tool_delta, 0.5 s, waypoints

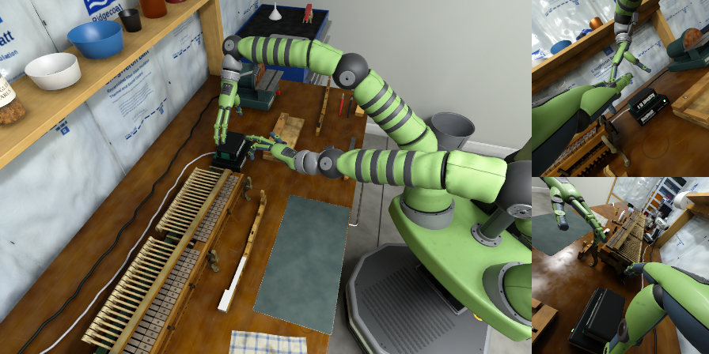R -132 674 848, 0 100 0, -33 0 -94, 118, tips 15 -30 140, 25 142 130, 5 148 137. L -3 701 653, -41 88 24, 72 47 -51, 7, tips 83 -113 83, 27 -162 112, 6 -107 144. Camera 1720, -2 75 66, 100 2 0

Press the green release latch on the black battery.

R497501500500500499500t500500500i500499500m500499500 L509475564504502506501t500500500i500500500m500500500
